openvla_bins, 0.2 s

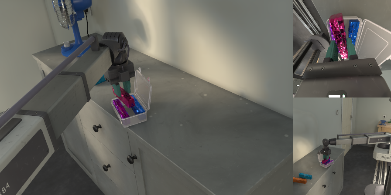R -87 -27 1094, 10 84 54, 85 -35 39, 27. Base. Camera 644, -10 -84 -53

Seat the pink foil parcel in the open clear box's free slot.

135 132 120 130 145 139 70 128 128 128
